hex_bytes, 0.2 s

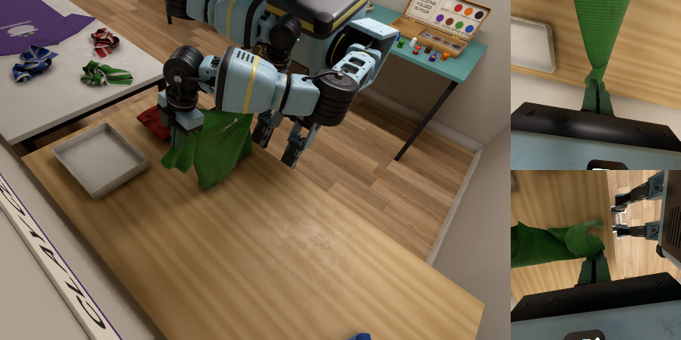R 80 521 730, -14 98 12, 61 -1 79, 4. L -150 520 491, -18 98 -6, 72 9 -69, 2. Base. Camera 844, 8 78 62, 100 -10 0

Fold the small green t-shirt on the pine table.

7327F0896800800800FDE8218C78A281482B7F7FFF800800800
